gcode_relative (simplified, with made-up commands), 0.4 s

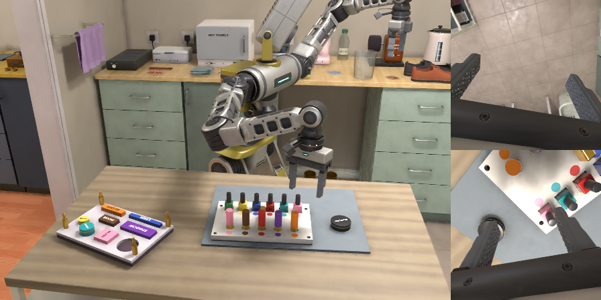R 459 -445 123, -1 -7 -100, -100 -2 1, 71. L 381 398 327, 0 0 -100, 0 100 0, 110. Base. Camera 964 -1427 738, -57 71 -42, 79 61 -2

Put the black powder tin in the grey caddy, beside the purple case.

T1 G91 G1 X70.6 Y41.1 Z-29.0 A-4.5 B-0.5 C14.0 S70.6
